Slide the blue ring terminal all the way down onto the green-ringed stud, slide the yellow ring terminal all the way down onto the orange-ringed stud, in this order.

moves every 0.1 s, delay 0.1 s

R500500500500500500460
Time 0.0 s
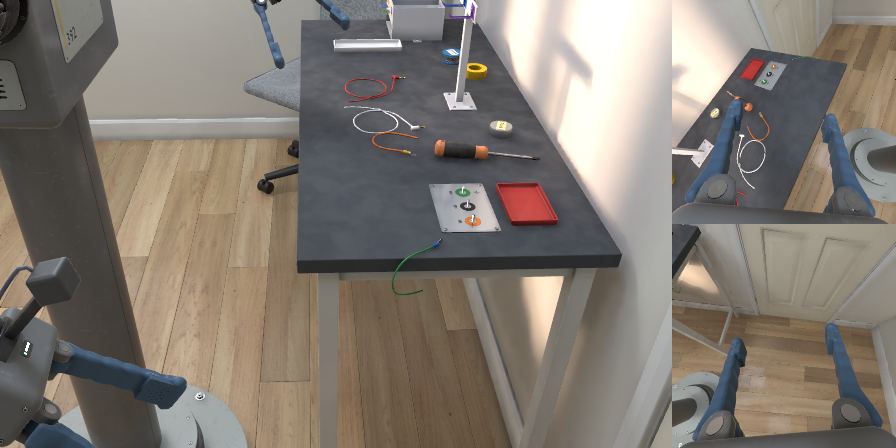C536 R466619334574567505523481405124e345603362 L490610539554561442416538462124e401599633

R503501506500499500460
R509502516500498501460
R516504529501497502500
R523506541501496503460
R528507550501495503460
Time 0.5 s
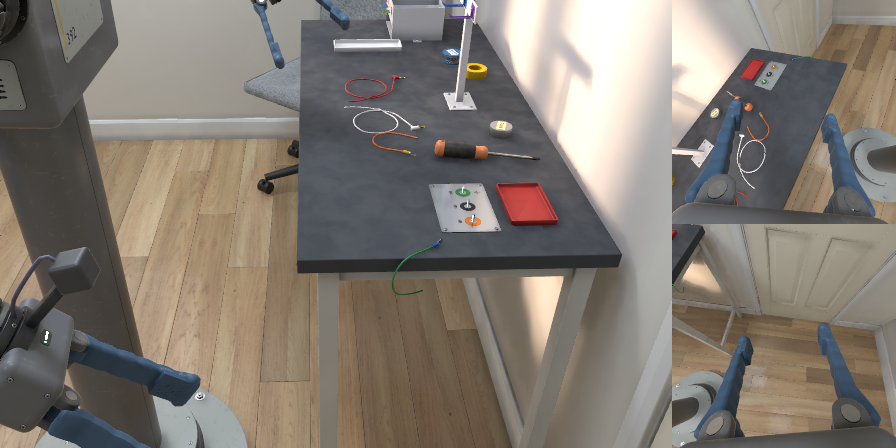C536 R469620339573568507525482405089e346602361 L490610539554561442416538462124e401599633

R532508558501495503460
R534509562501494503460
R535509564501494504460
R535509564501494504474
R535510564502494504500
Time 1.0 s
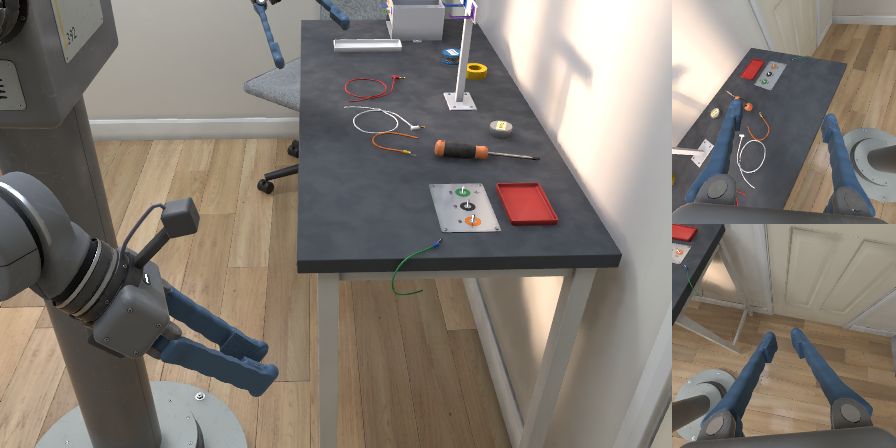C536 R482623362569571512533484407013e355601355 L490610539554561442416538462124e401599633

R535510565502493503500
R536511565502493503500
R535510563501493503500
R533510561501494503500
R530510556501494503500e561467484
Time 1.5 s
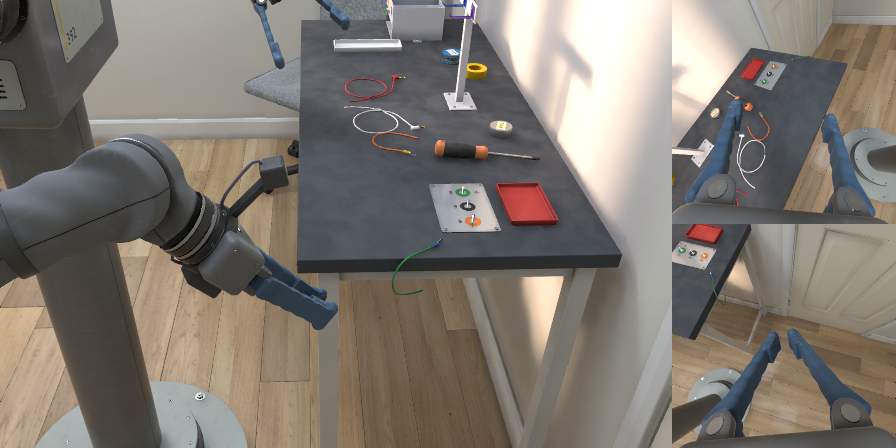C536 R496627387564574519541488410013e375594346 L490610539554562442416538462124e401599633

R526510548501495503500e554480492
R524509541502496502500e547501502
R523509539502496502500e544522510
R526511546502495502500e548540520
R530513554501494503500
